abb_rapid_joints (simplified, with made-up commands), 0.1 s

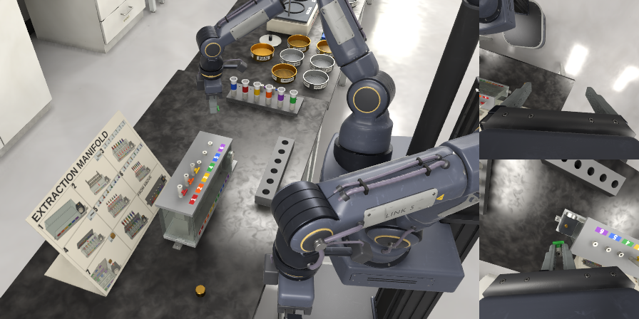R joints 22 34 23 92 -38 61 5, 498 -279 226, 0 0 -100, -23 97 0, 12. L joints -9 -12 -32 95 -25 87 -23, 281 449 432, 0 0 -100, 0 100 0, 110. Torso joints 572. Base. Camera 334 807 1115, 5 -70 -71, -100 -8 0
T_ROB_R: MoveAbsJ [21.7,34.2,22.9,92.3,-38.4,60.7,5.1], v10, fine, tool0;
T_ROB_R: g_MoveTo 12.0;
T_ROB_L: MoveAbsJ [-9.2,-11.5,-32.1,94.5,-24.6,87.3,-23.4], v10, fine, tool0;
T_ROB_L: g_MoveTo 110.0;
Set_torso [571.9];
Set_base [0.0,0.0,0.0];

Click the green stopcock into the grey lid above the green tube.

T_ROB_R: MoveAbsJ [13.8,35.9,21.1,92.0,-37.6,61.2,19.3], v400, fine, tool0;
T_ROB_R: g_MoveTo 0.0;
T_ROB_L: MoveAbsJ [-9.2,-11.5,-32.2,94.5,-24.6,87.3,-23.4], v10, fine, tool0;
Set_base [0.1,0.2,0.0];
